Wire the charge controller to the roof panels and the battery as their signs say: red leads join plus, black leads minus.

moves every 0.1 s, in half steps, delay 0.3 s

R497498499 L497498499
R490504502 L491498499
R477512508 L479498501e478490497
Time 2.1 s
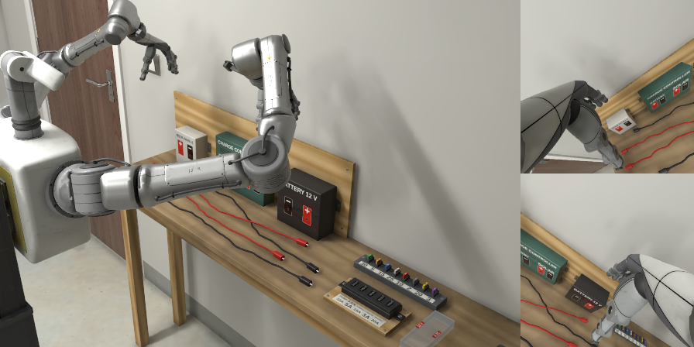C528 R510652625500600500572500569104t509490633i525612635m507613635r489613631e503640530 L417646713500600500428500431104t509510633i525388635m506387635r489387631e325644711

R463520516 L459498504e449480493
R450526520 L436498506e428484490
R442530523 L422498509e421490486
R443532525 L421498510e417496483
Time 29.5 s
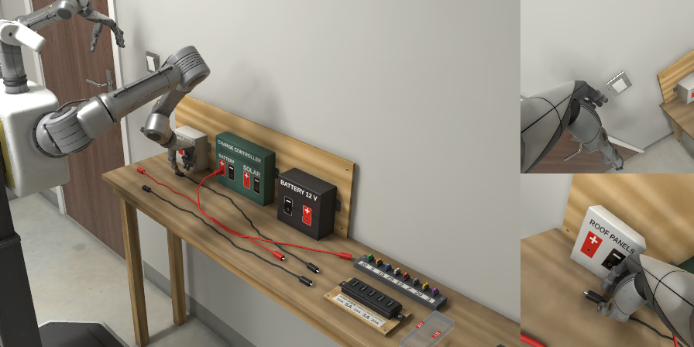C528 R428742728499600506571497570026t515530634i525572636m507572635r489544571e447627663 L355646797500600500427500431104t509510633i525388635m506387635r489387631e258638784

Ri500494500
Rt501505500i500494500m500495500
Rt501504500i500494500m500495500
R499500498t500499500i500498500m500495500
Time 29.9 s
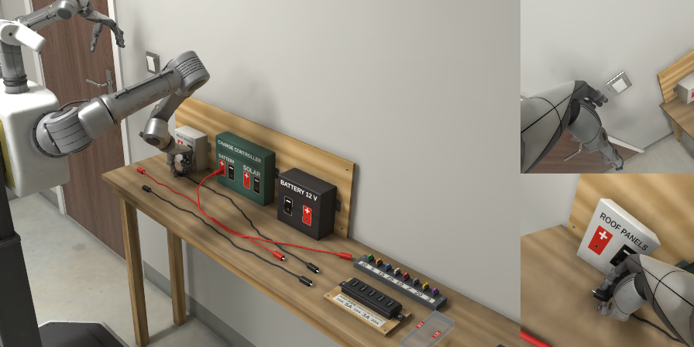C528 R427746730499600506571497571021t515532634i525569636m507570635r489544571e446631666 L355646797500600500427500431104t509510633i525388635m506387635r489387631e258638784

Rt500506498i500496498m500498498
Rt502518494i499492496m499494496r500500497
Rt503528489i498487495m499490495
Rt503528489i497487495m499489495r500500497
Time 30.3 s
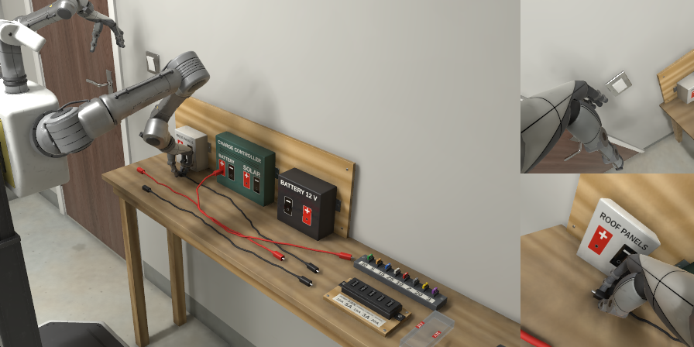C528 R427746730499600506571497571013t516535635i526564636m507565636r489544571e446631666 L355646797500600500427500431104t509510633i525388635m506387635r489387631e258638784

Rt503527489i497486495m500488495r500500497
Rt503526489r500500497
Rt503526489r500500497
R501496496t502526489r500501497
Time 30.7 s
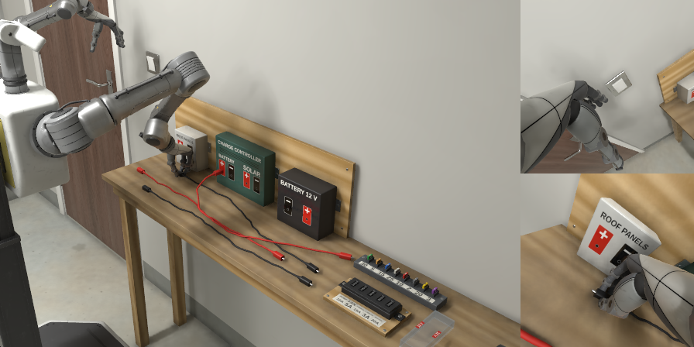C528 R427746730498600506571497571010t516537634i526563635m506565635r489544568e446631666 L355646797500600500427500431104t509510633i525388635m506387635r489387631e258638784

R501482496t502526489i497485494r500501497
R502466495500502500500t502526489r500501497
R507454485500510500500t502526489
R516448473500520500500t502526489r500501498
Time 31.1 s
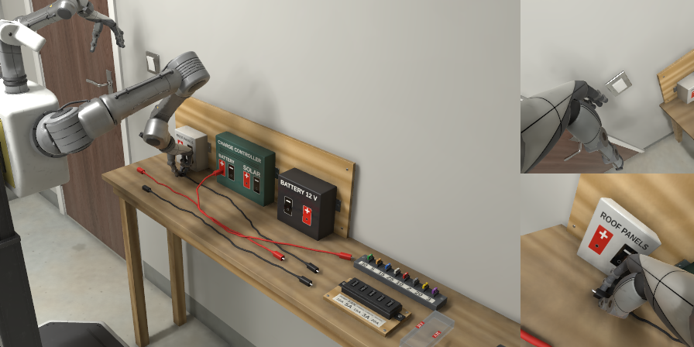C528 R427746730499600506571497571010t516538634i526564636m508565635r489544564e446631666 L355646797500600500427500431104t509510633i525388635m506387635r489387631e258638784

R523456464500528500500t502526489
R528468456500534500500t502526489i497484494m498488494r500501499e506474476
R532476452501536502500t502526489e505482479
R532476452499536503500t502526489
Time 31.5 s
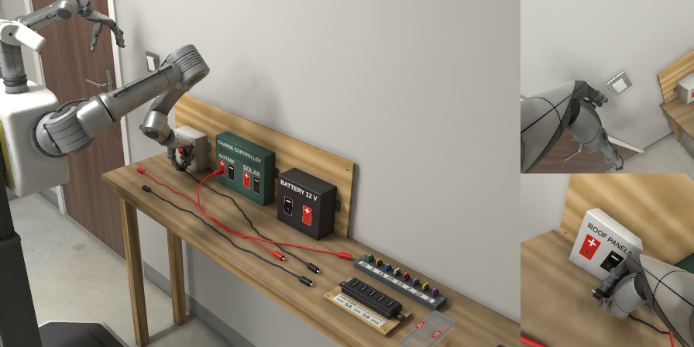C528 R429738727499600506576497565009t517538633i525563635m508564635r489545561e446624662 L354646797500600500427500431104t509510633i525388635m506387635r489387631e258638784

R532478452498538501500t502526490
R531480450498538501500t502526489m500489495
R533484452498536501500t502526489
R534488453500536500500t502526489
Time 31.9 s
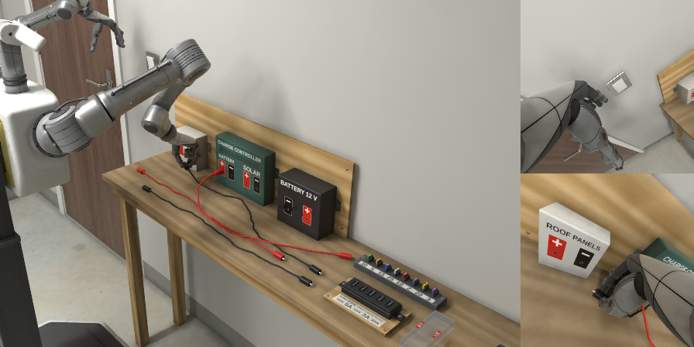C528 R435732718499600507590498543009t517538633i525563636m506563634r489546560e448619656 L355646797500600500427500431104t509510633i525388635m506387635r489387631e258638784

R534490453500538500500t502526489
R535492455498538501500t502526489
R535496457498536501500t502526489
R537500457498536501500t502526489
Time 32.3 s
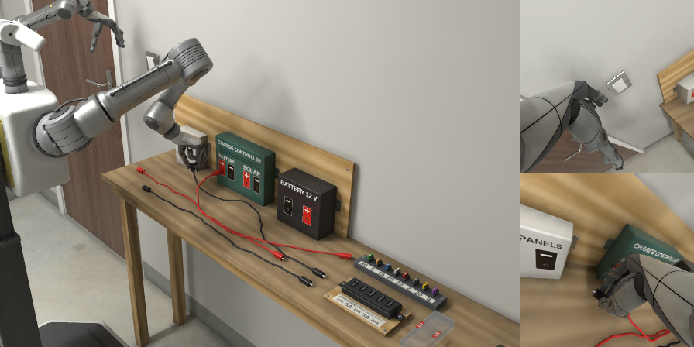C528 R442728708500600507599498517009t517538634i525563636m507563634r489546560e450617650 L355646797500600500427500431104t509510633i525388635m506387635r489387631e257638784

R537502457500538500500t502526489
R537504457500538500500t502526489e509508484
R537506457498536501500t502526489
R537504461498534501500t502526489
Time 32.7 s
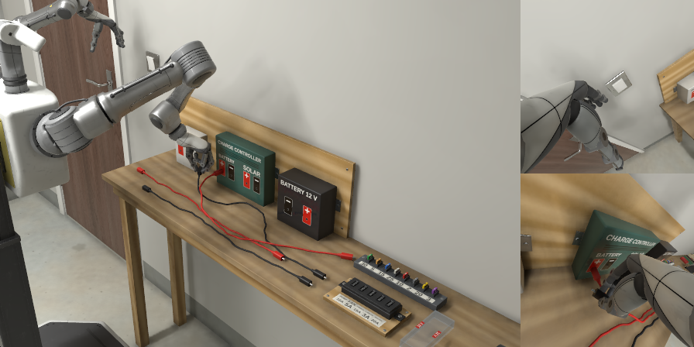C528 R450727699501600506599499489009t517538634i525563636m507563634r489546560e453618644 L354646797500600500427500431104t509510633i525388635m506387635r489387631e257638784

R532504465500530500500t501526489
R526504471500524500500t501526489
R516504479500516500500t501526489
R510500486500510500500t501526489
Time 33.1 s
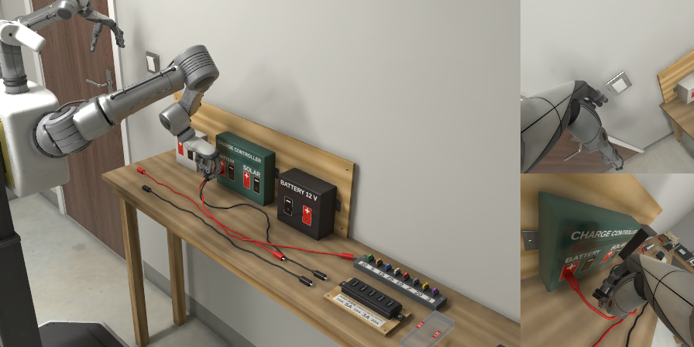C528 R458729690502600505593500462009t517538634i525563636m507563634r489546560e455620640 L355646797500600500427500431104t509510633i525388635m506387635r489387631e257638784

R505498492500506500500t501526490
Rt501526490
R499500498t501526490m499490496
Rt501526489
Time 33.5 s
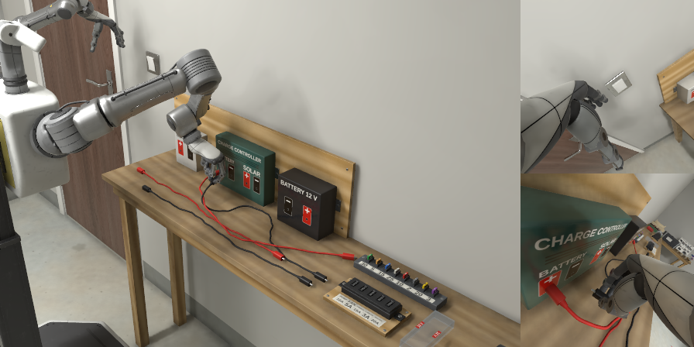C528 R462730686503600505587500450009t517538634i525563636m507563634r489546560e457621637 L355646797500600500427500431104t509510633i525388635m506387635r489387631e257638784

Rt501526489
Rt501526489
Rt501526489
R500498500500502500500t501526489
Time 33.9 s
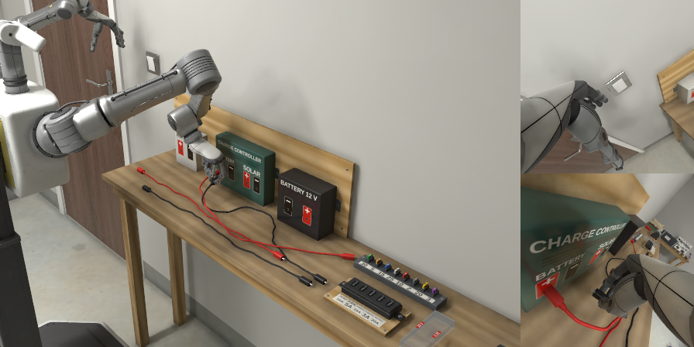C528 R462730686503600505586500449009t517538634i525563636m506563635r489546560e457621637 L355646797500600500427500431104t509510633i525388635m506387635r489387631e257638784

R505502507500506500500t500526489
R511506513498512501500t500526489
R516508522498518501500t500526489
R520510527499522503500t500526489
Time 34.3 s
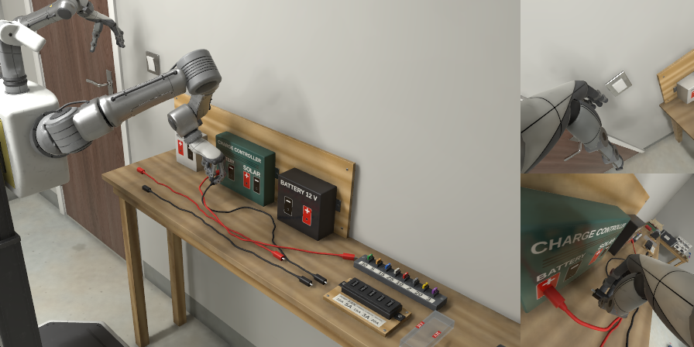C528 R462730686503600504586500448009t517538634i525563636m506563635r489546560e457621637 L355646796500600500427500431104t509510633i525388635m506387635r489387631e257638784

R520510527501520502500t500526489
R516506522500514500500t500526489
R514502514500508500500t500526489
R513500512502504499500t500526489
